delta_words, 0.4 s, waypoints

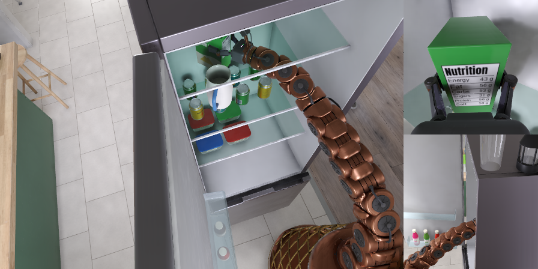R -15 767 781, -81 6 58, 58 0 81, 69. Camera 2181, -8 89 46, 100 9 0

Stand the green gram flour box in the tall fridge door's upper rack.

R right 105 up 4 near 106 tipnear 1 cw 24 close 8
